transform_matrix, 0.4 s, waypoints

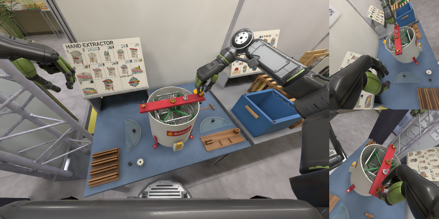R 501 -183 1053, 0 -1 -100, -21 98 -1, 8, tips 15 30 124, 15 63 125, 6 44 74, -10 40 66, -22 39 60. L 359 298 1194, 0 0 -100, -64 77 1, 15, tips 15 -32 124, 23 -62 125, 6 -62 125, -10 -40 66, -22 -39 60. Base. Camera 100 0 1396, 64 0 -77, 0 -100 0
right matrix: -0.978 -0.208 0.001 0.501 -0.208 0.978 -0.011 -0.183 0.001 -0.011 -1.000 1.053; gripper: 0.008; thumb: 0.015 0.030 0.124; index: 0.015 0.063 0.125; middle: 0.006 0.044 0.074; ring: -0.010 0.040 0.066; little: -0.022 0.039 0.060
left matrix: -0.768 -0.641 -0.004 0.359 -0.641 0.768 0.004 0.298 0.001 0.006 -1.000 1.194; gripper: 0.015; thumb: 0.015 -0.032 0.124; index: 0.023 -0.062 0.125; middle: 0.006 -0.062 0.125; ring: -0.010 -0.040 0.066; little: -0.022 -0.039 0.060
base: 0.000 0.000 0.000

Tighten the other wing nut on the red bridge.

right matrix: -0.858 -0.514 -0.003 0.505 -0.514 0.858 -0.011 -0.180 0.009 -0.008 -1.000 1.041; gripper: 0.009; thumb: 0.014 0.030 0.124; index: 0.015 0.064 0.125; middle: 0.006 0.043 0.074; little: -0.021 0.039 0.060
left matrix: -0.768 -0.641 -0.004 0.359 -0.641 0.768 0.003 0.299 0.001 0.005 -1.000 1.194; middle: 0.006 -0.063 0.125; little: -0.021 -0.038 0.059
